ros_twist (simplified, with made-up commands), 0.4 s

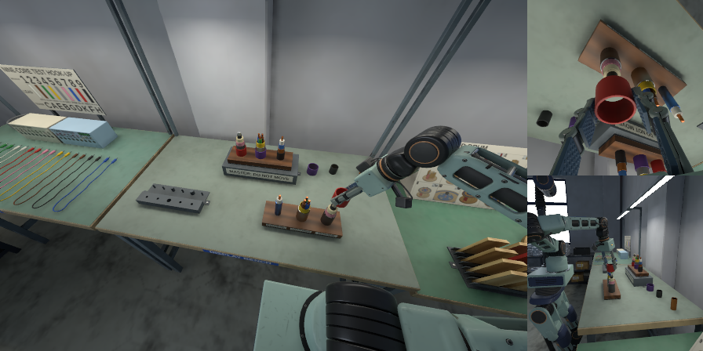R 381 -50 1075, 22 26 -94, -76 65 0, 52. Base. Head 10 48. Camera -3 149 1552, 66 12 -74, 17 -98 0

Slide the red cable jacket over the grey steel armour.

twist: {linear: {x: 0.010, y: 0.011, z: -0.129}, angular: {x: 0.00, y: -0.01, z: 0.00}}
gripper: {position: 0.044}
cmd_vel: {linear: {x: 0.000, y: 0.000}, angular: {z: 0.000}}
head: {pan: 0.00, tilt: 0.00}
